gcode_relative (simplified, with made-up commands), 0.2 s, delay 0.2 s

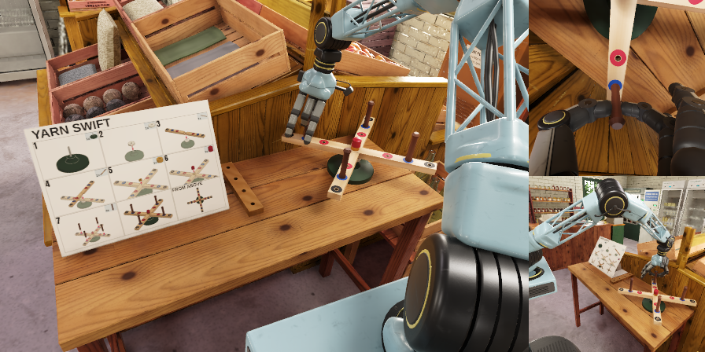R 824 -208 133, 4 12 -99, -73 69 5, 10, tips 0 -18 157, 30 95 177, 0 15 159, -30 95 177. Base. Camera -56 326 705, 72 -33 -62, -37 -93 6

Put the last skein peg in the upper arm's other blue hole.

G91 G1 X0.9 Y0.0 Z-0.6 A-0.6 B-1.0 C-18.2 S0.0
